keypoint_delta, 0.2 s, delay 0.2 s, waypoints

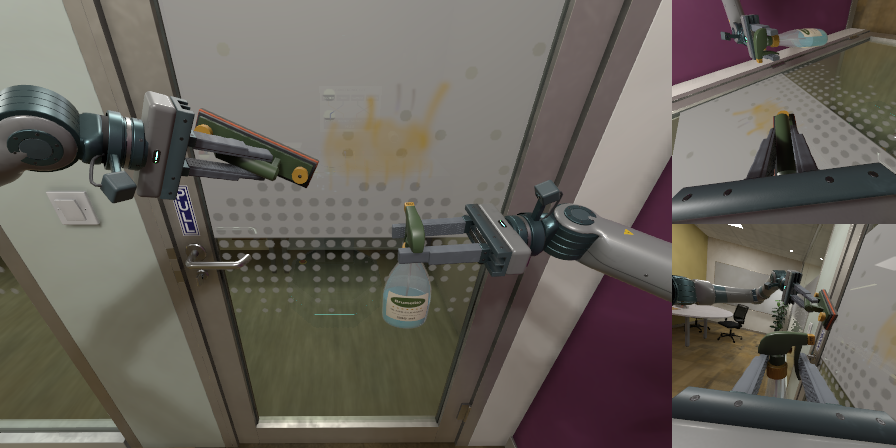R 107 272 408, -100 8 1, 0 -9 100, 53. L -124 165 477, 74 35 57, -42 91 0, 24. Base. Head 0 30. Camera 694, 0 50 86, 100 0 0

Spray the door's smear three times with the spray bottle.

R551482513507505486496497476 L500499500509479499489522499 B500500500
